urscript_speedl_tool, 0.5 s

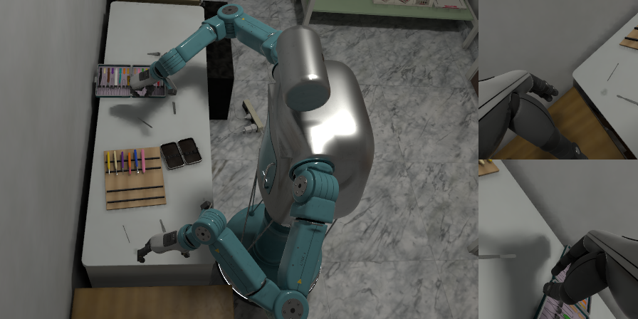R -176 1354 1193, -2 98 22, -100 0 -9, 6, tips 15 31 124, 16 62 125, 6 44 74. L -41 1265 550, 0 100 0, 100 0 9, 96, tips 15 12 123, 21 -106 124, 4 -106 125. Base. Camera 1598, 10 82 57, 99 -13 0

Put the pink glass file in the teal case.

speedl(in_tool([0.235, -0.005, -0.053, -0.01, 0.21, -0.07]), a=5) # right
rq_move(237) # right
set_thumb([0.000, 0.000, 0.000]) # right
set_index([0.000, 0.000, 0.000]) # right
set_middle([0.000, 0.000, 0.000]) # right
speedl(in_tool([0.000, 0.000, 0.000, 0.00, 0.00, 0.00]), a=5) # left
rq_move(0) # left
set_thumb([0.000, 0.000, 0.000]) # left
set_index([0.000, 0.000, 0.000]) # left
set_middle([0.000, 0.000, 0.000]) # left
set_base([0.000, 0.000, 0.000])
